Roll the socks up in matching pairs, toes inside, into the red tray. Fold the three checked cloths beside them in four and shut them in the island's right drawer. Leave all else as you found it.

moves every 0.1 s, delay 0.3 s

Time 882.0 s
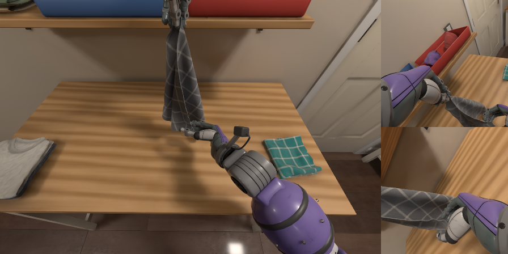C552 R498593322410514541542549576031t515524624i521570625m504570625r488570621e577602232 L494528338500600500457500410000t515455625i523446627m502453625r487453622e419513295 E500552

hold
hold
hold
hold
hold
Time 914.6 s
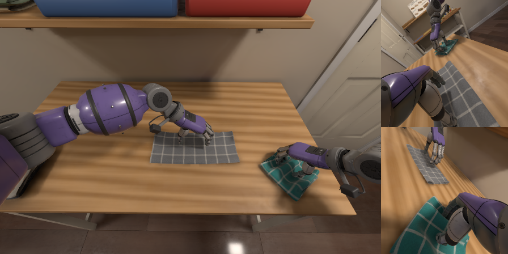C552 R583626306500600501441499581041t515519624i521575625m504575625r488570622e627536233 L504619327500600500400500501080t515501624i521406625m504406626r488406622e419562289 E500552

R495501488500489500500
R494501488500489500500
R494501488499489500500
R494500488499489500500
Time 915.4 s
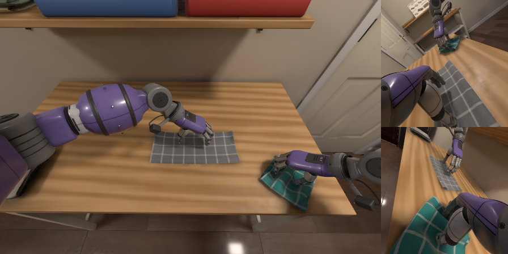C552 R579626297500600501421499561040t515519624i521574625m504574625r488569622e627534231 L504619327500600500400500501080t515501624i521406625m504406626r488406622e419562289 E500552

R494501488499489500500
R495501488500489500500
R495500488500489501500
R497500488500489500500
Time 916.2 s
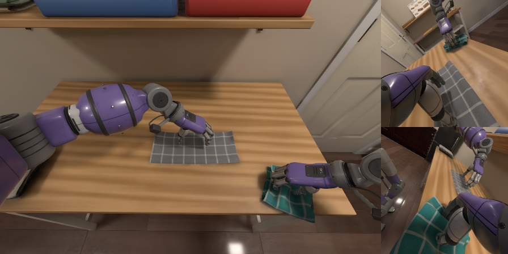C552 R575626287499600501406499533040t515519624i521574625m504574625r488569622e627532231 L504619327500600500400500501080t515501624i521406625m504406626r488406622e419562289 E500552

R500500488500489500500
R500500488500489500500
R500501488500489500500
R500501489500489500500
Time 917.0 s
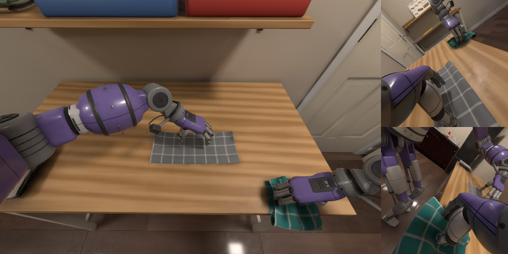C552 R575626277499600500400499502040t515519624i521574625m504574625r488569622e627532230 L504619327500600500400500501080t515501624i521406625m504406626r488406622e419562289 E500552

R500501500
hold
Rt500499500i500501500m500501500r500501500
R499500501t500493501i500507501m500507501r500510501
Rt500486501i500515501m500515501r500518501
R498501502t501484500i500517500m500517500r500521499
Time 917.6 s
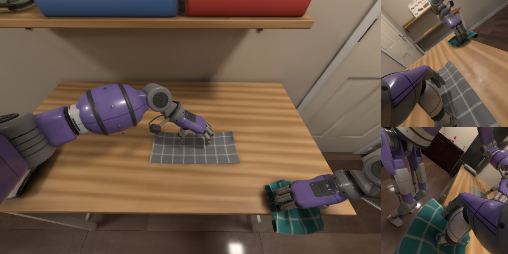C552 R575626276499600500400499498041t515518624i521574625m504574625r488569622e627532230 L504619327500600500400500501080t515501624i521406625m504406626r488406622e419562289 E500552

R498501502t501487499i500514498m500513499r500513499
R498501502t500490499i500509498m500509499r500507499
Ri501506499m500506500
R499500501t500496499i501500500
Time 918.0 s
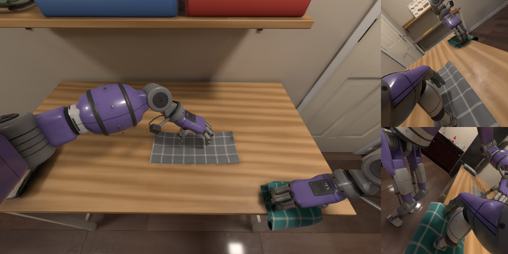C552 R574626277499600500400499498073t515503625i521591626m504591625r488591622e627532231 L504619328500600500400500501080t515501624i521406625m504406626r488406622e419562289 E500552

R499499501t500499500i500497501r500499500
R499497500t500506501i500494501m500498500r500495500
R500495500t500512501i499492501m500495500
R500493500t501517501i500491500m500493500
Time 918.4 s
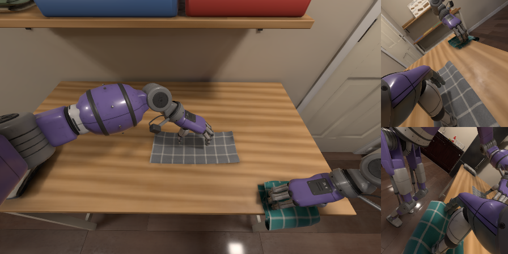C552 R574626277499600500400499498083t515497624i521594625m504596625r488593622e627533231 L504619327500600500400500501080t515501624i521406625m504406626r488406622e419562289 E500552

R500493500t500498499i500503499m499500500r500504500
Rm500502500r500505500
R500499500t500491499i500506500
hold
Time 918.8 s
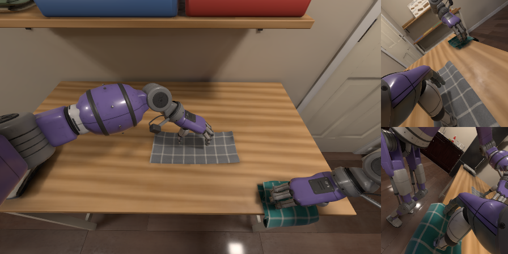C552 R573623277499600500400499498064t515510625i521587626m504590625r488589622e627531230 L504619328500600500400500501080t515501624i521406625m504406626r488406622e419562289 E500552

hold
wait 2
L500505500
L500510500
L500513500
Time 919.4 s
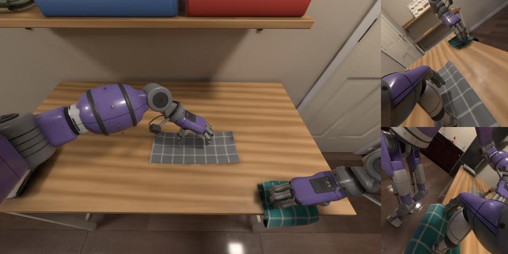C552 R573623277499600500400499498077t515501624i521593625m504593625r488593622e627531230 L504619327500600500400500501080t515501624i521406625m504406626r488406622e419562289 E500552

L500513500
L500512500
L500511499
L500506500
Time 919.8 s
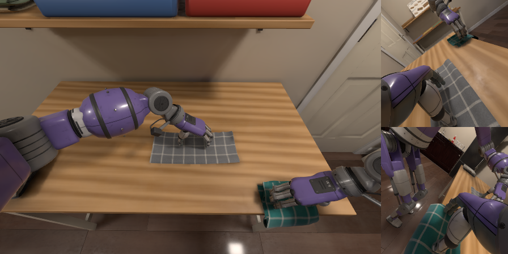C552 R573623277499600500400499498077t515501624i521593625m504593625r488593622e627531230 L504624328501600500400501500080t515501624i521406625m504406626r488406622e420564288 E500552

hold
L499502500
hold
Lt500497500i500504500m499503500r500503500
Lt500492500i500509500m500509500r500508500
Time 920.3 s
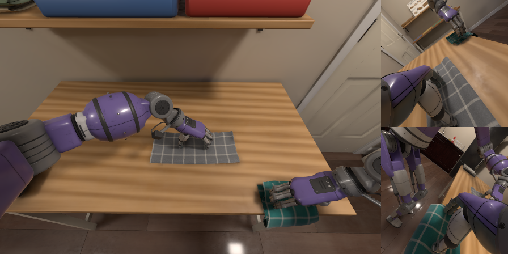C552 R573623277499600500400499498077t515501624i521593625m504593625r488593622e627531230 L504626328501600500400501500080t515501624i521406625m504406625r488406622e421565288 E500552

Lt500488500i500513500m500512500r500512500
Lt500488500i500512500m500512500r500512500
Lt500489500i500506500m500506500r500505500
Lt500496500i500503500m500505500r500504500
Lt500496500m500504500
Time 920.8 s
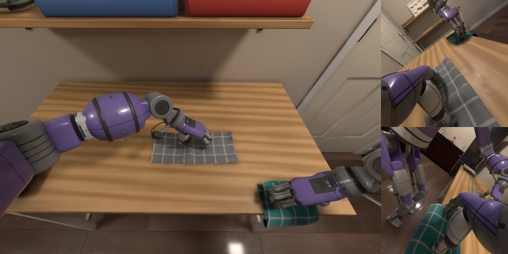C552 R573623277499600500400499498077t515501624i521593625m504593625r488593622e627531230 L504626328501600500400501500062t515493624i521417625m504415625r488416622e421565288 E500552

Lt501496500
Lt501490500i500506500r500505500
Lt502479497i500512498m500505499
Lt502475495i500515498m500507499r500505500
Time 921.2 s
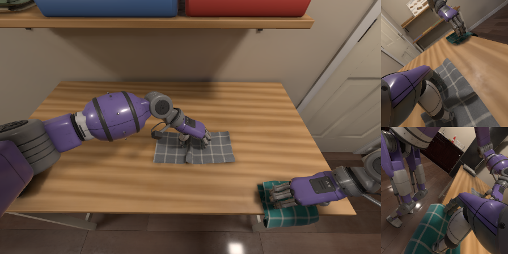C552 R573623277499600500400499498077t515501624i521593625m504593625r488593622e627531230 L504626328500600500400500500052t514488624i521421625m504421625r488421622e421565288 E500552

Lt501484497i500510499m500507500r500506500
Lt500497500i500504500m500505500r500507500
Lt499504502m500504500r500507500
Lt499505502r500506500
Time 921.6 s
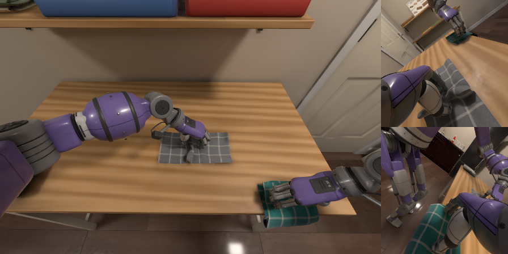C552 R573623277499600500400499498077t515501624i521593625m504593625r488593622e627531230 L504626327500600500400500501020t516466621i521434624m504427624r488427622e421565288 E500552

Lt499505502i500500501m500502501r500505500
Lt500505501
Lr500502500
Lm500502500r500502500
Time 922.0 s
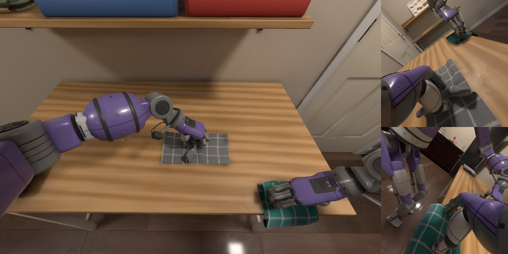C552 R573623277499600500400499498077t515501624i521593625m504593625r488593622e627531230 L504626327501600500400501501019t516468623i521436624m504432624r488436622e421565288 E500552

hold
Lt500497500i500502500m500502500
Lt501488497i500507498m500504499
Lt502479493i500512496m500507498
Lt502478492i499513496m500508498r500501500
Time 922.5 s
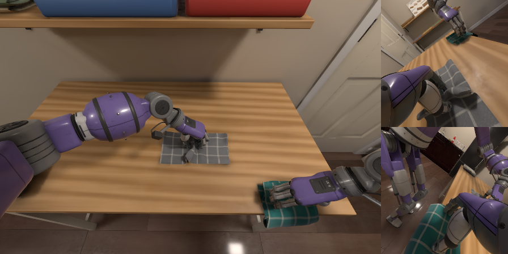C552 R573623277499600500400499498077t515501624i521593625m504593625r488593622e627531230 L504626328501600500400501501021t515471623i521437625m504433625r488439622e421565288 E500552

L500501500r500502500
Lt502486494i499511497m500504499r500503500
Lt502484494i500512496m500504499r500503500
Lm500504499r500503500
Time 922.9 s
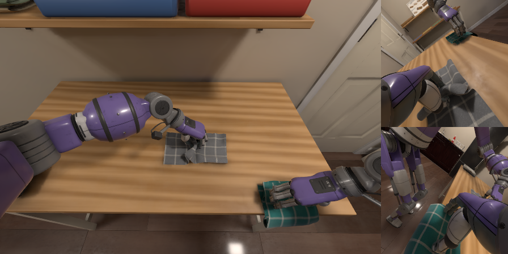C552 R573623277499600500400499498077t515501624i521593625m504593625r488593622e627531230 L504627327501600500400501501002t516459620i520443623m504441623r488440622e421565288 E500552

Lt502483493i500513495m500504499r500503500
Lt502482492i499514495m500505499r500503500
hold
Li499515495
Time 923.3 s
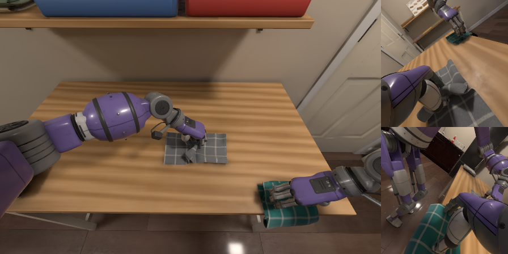C552 R573623277499600500400499498077t515501624i521593625m504593625r488593622e627531230 L504626328501600500400501500001t516459621i521443624m504443623r488444622e421565288 E500552

Lt502481492m500505499r500502500
Li500515494m501505498
Lt502479491i499516494m501505498r500502500
Li499516494m500506498
hold
Lt503478490r500502500
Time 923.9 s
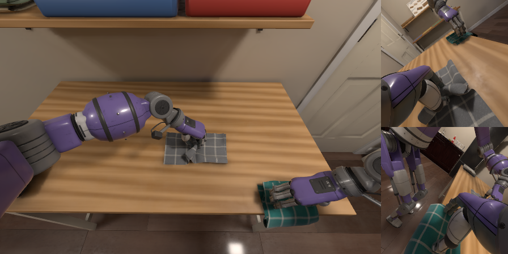C552 R573623277499600500400499498077t515501624i521593625m504593625r488593622e627531230 L504626327501600500400501501000t516459622i520444625m505445624r488447622e421565288 E500552

Li499517493m501506497
hold
hold
hold
R500494500 L500493500
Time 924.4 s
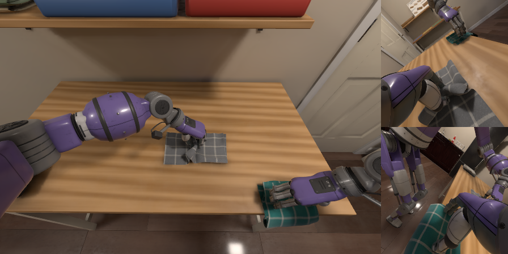C552 R573623277499600500400499498077t515501624i521593625m504593625r488593622e627531230 L504626328501600500400501500000t516460622i520444625m504446624r488449622e421565288 E500552

R500488500 L500484500
R500484500 L500476501t502477490
R500485500 L499476500
R500488500 L500476500
R500491500 L500476500i499518493r500501499
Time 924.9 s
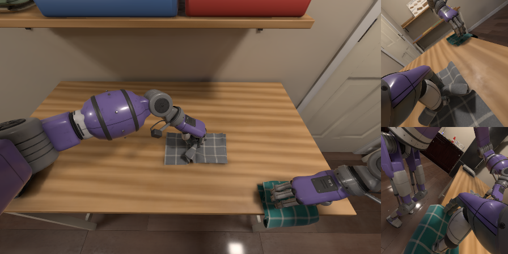C552 R573620277499600500400499498077t515501624i521593626m504593625r488593622e627528229 L504622327500600500400500501000t516459622i520444625m504446624r488449622e420563289 E500552

R500493500 L500476500m500506497e497486504
R500493500e500499496 L500476500e497486504
R500493500 L500476500t504477489i502519492m500507497e497488504
R500492501 L500476500e498490504
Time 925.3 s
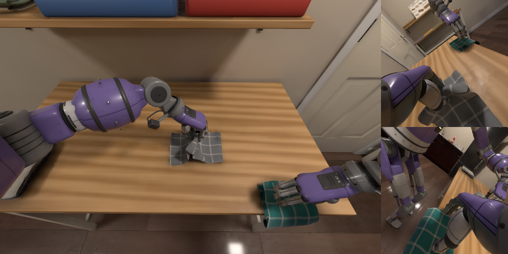C552 R574615277499600500400499498077t515501624i521593626m504593625r488593622e627525228 L504612327500600500400500501000t515459623i518444626m504446624r488450621e418558290 E500552

R500492500 L500476500e498489503
R500492500 L500476500t504476489r500501500e499488503
R500493500 L500477500
R500493500 L500477500
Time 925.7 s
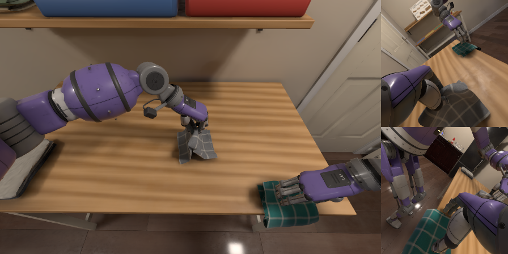C552 R574611277499600500400499498077t515501624i521593626m504593625r488593622e627524227 L504602327500600500400500501000t514459623i516444626m503447624r488450621e417553291 E500552

R500493500 L500476500
R500492500 L500476500
R500492500 L500476500
R500493500 L501478500
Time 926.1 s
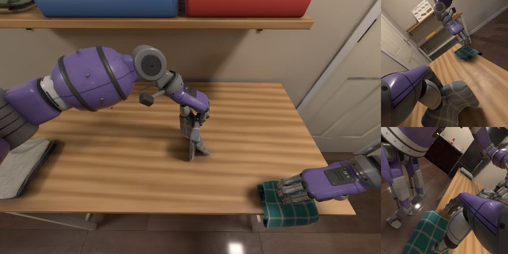C552 R574609277499600500400499498077t515501624i521593626m504593625r488593622e627522226 L503592328500600500400500501000t514459623i516444626m503447624r488451621e416549293 E500552

R500496500 L501486500
L500495500
hold
hold
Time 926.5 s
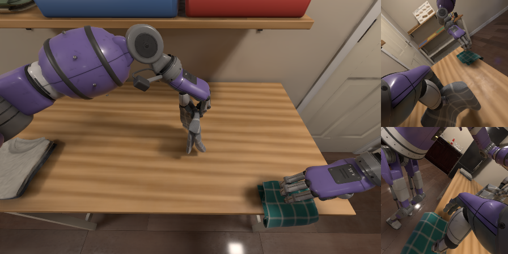C552 R574606277499600500400499498077t515501624i521593626m504593625r488593622e627521225 L504583328500600500400500500000t514459623i516444626m503447624r488451621e417545294 E500552

hold
hold
hold
hold
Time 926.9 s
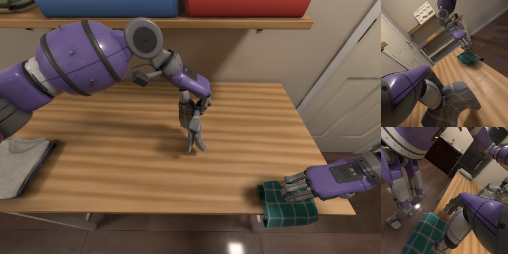C552 R574606277499600500400499498077t515501624i521593626m504593625r488593622e627521225 L503582328500600500400500501000t514459623i516444626m503447624r488451621e416545294 E500552

hold
hold
hold
hold
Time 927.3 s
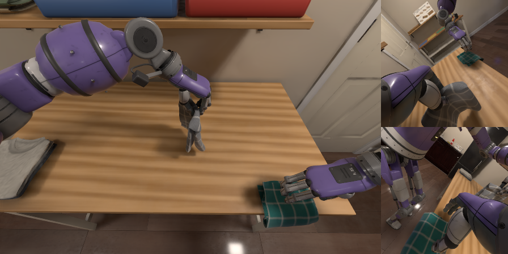C552 R574606277499600500400499498077t515501624i521593626m504593625r488593622e627521225 L503582328500600500400500501000t514459623i516444626m503447624r488451621e416545294 E500552

hold
hold
hold
hold
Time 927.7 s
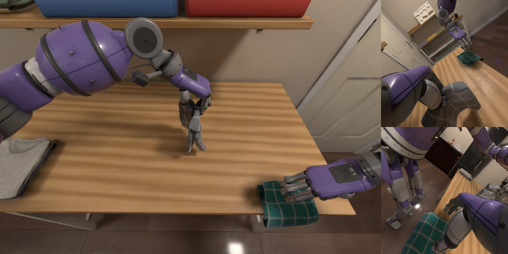C552 R574606277499600500400499498077t515501624i521593626m504593625r488593622e627521225 L503582328500600500400500501000t514459623i516444626m503447624r488451621e416545294 E500552

hold
hold
hold
B498500500
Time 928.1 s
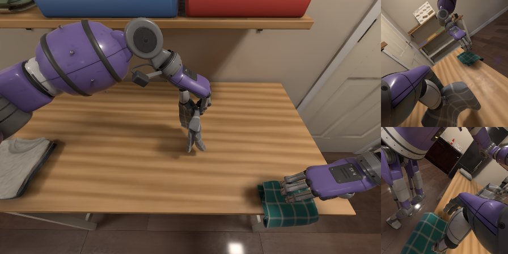C552 R574606277499600500400499498077t515501624i521593626m504593625r488593622e627521225 L503582328500600500400500501000t514459623i516444626m503447624r488451621e416545294 E500552

B489499500
B474497499
B458496498
B448496498
B443495498
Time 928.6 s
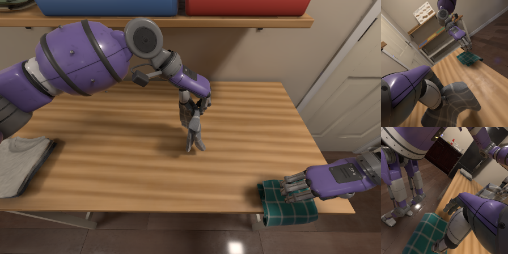C552 R574606276499600499400499498077t515501624i521593626m504593625r488593622e627521223 L504583327501600499400501501000t514459623i516444626m503447624r488451621e417545292 E500552

B446495498
B454496498
B466497499
B483499499
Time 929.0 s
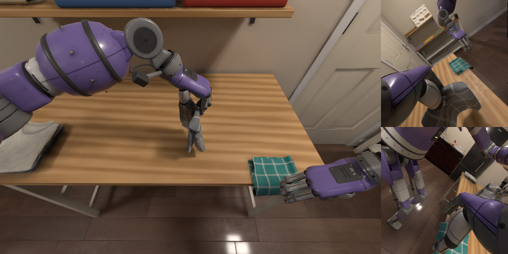C552 R574606277499600500400499498077t515501624i521593626m504593625r488593622e627521225 L504582328500600500400500501000t514459623i516444626m503447624r488451621e417545294 E500552

hold
hold
hold
hold
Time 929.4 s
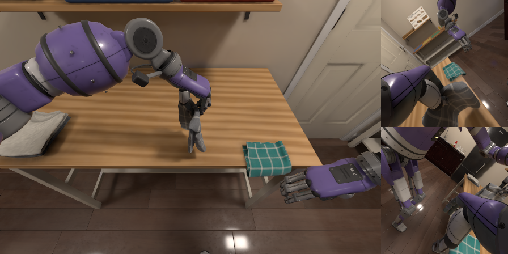C552 R573606277499600500400499498077t515501624i521593626m504593625r488593622e627521225 L503582328500600500400500501000t514459623i516444626m503447624r488451621e416545294 E500551

hold
hold
hold
hold
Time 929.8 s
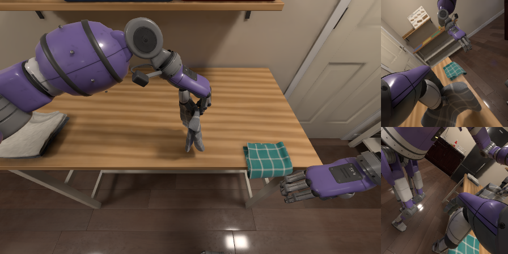C552 R574606277499600500400499498077t515501624i521593626m504593625r488593622e627521225 L503582328500600500400500501000t514459623i516444626m503447624r488451621e416545294 E500552

hold
hold
hold
hold
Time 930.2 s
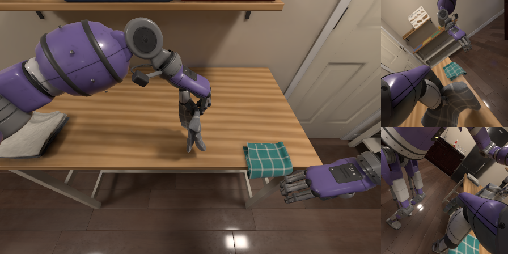C552 R574606277499600500400499498077t515501624i521593626m504593625r488593622e627521225 L503582328500600500400500501000t514459623i516444626m503447624r488451621e416545294 E500552

hold
hold
hold
hold
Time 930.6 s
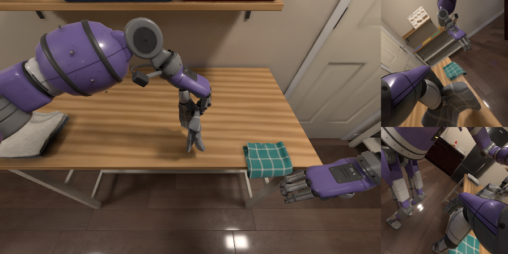C552 R574606277499600500400499498077t515501624i521593626m504593625r488593622e627521225 L503582328500600500400500501000t514459623i516444626m503447624r488451621e416545294 E500552

hold
hold
hold
hold
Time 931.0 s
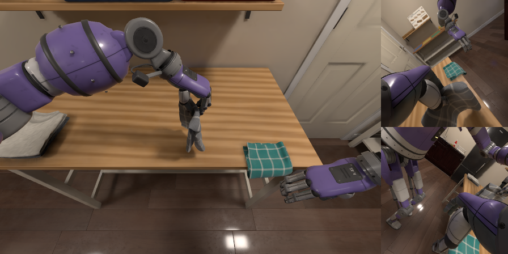C552 R574606277499600500400499498077t515501624i521593625m504593625r488593622e627521225 L503582328500600500400500501000t514459623i516444626m503447624r488451621e416545294 E500552

hold
hold
hold
R500501502500507501500t500501500i500499500m500499500r500499500
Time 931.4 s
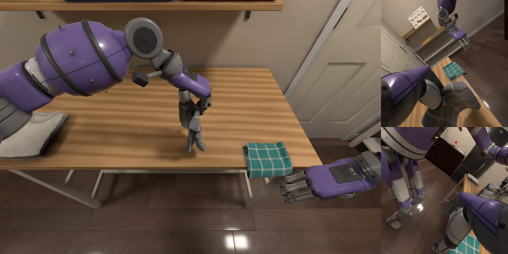C552 R574606277499600500400499498077t515501624i521593626m504593625r488593622e627521225 L503582328500600500400500501000t514459623i516444626m503447624r488451621e416545294 E500552

R500502503501513502500
R499503503501516503500
R499503503501517503500
R500503504501516503500
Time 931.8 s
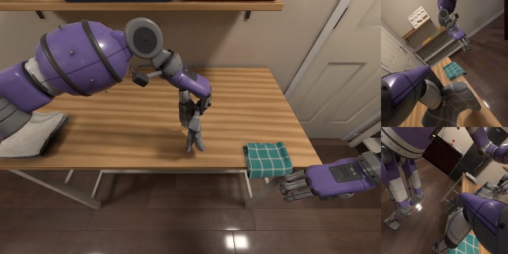C552 R573606278498600500400498507076t515501624i521592625m504592625r488593622e626520224 L503582328500600500400500501000t514459623i516444626m503447624r488451621e416545294 E500552

R500503504502516503500
R499503503502516503500
R499503503501516503500
R499503503501516503500
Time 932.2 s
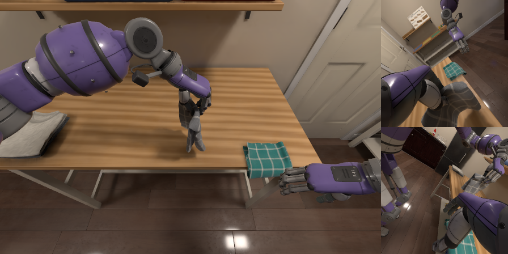C552 R573607279494600503405493530075t515502624i521592625m504592625r488592622e626517221 L503582328500600500400500501000t514459623i516444626m503447624r488451621e416545294 E500552

R499503504501517503500
R499502504501516503500
R499503503502516503500
R499504503504515503500
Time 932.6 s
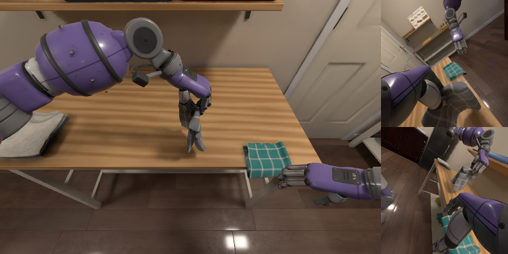C552 R573609281491599506415489552075t515502624i521592625m504592625r488592622e625515220 L503582328500600500400500501000t514459623i516444626m503447624r488451621e416545294 E500552

R499504502505514503500
R499504501506513504500
R500505501507513504500
R499505501508514504500
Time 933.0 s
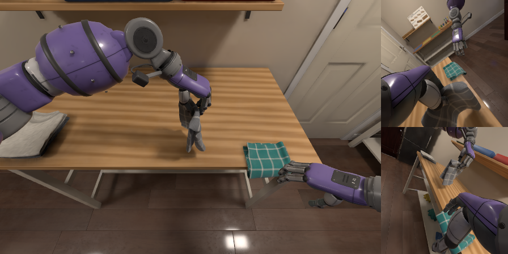C552 R572610282488598513429482569075t515502624i521592625m504592625r488592622e625516216 L503582328500600500400500501000t514459623i516444626m503447624r488451621e416545294 E500552

R498505501507514504500
R498505501506513504500e494524479
R498506501507513504500e495520483
R498505501507513504500e494520485
